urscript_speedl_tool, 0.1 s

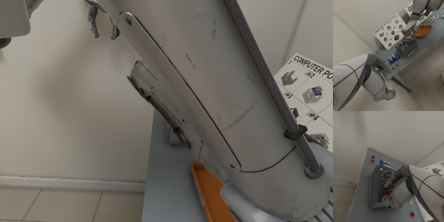R 55 324 559, 0 100 4, 44 -4 90, 23, tips 15 31 134, 26 70 135, 7 70 135, -11 43 71. L -223 167 836, 0 100 0, -100 0 10, 49, tips 13 -18 134, 25 -84 135, 6 -84 135, -11 -84 131. Base. Camera 438, 3 50 86, 100 -7 0

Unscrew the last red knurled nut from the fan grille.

speedl(in_tool([0.000, 0.000, 0.000, 0.01, -0.09, 1.92]), a=5) # right
rq_move(200) # right
set_thumb([0.000, 0.000, 0.000]) # right
set_index([0.000, 0.000, 0.000]) # right
set_middle([0.000, 0.000, 0.000]) # right
set_ring([0.000, 0.000, 0.000]) # right
speedl(in_tool([0.000, 0.000, 0.000, 0.00, 0.00, 0.00]), a=5) # left
rq_move(133) # left
set_thumb([0.000, 0.000, 0.000]) # left
set_index([0.000, 0.000, 0.000]) # left
set_middle([0.000, 0.000, 0.000]) # left
set_ring([0.000, 0.000, 0.000]) # left
set_base([0.000, 0.000, 0.00])
